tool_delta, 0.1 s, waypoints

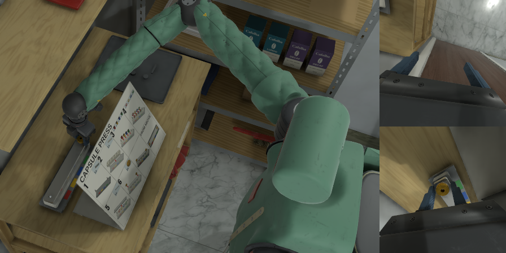R -245 1554 924, 0 100 0, 81 0 -59, 38. L -487 1426 486, 0 100 0, -27 0 -96, 110. Base. Camera 1635, 8 84 54, 100 -10 0

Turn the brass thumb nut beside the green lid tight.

R500500499500500500495 L500501500500500500500 B500500500
